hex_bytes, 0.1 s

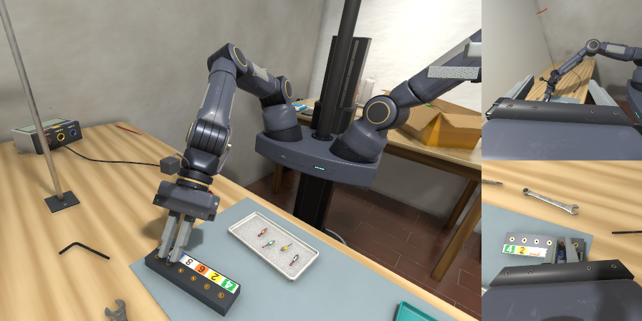R -104 359 329, -23 77 -60, -94 0 35, 14. L 338 16 421, -95 7 30, 30 32 90, 110. Camera 405, 3 45 89, 100 -7 0

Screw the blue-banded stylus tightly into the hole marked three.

80D8117F891D8146B2DEE800800801800800800000
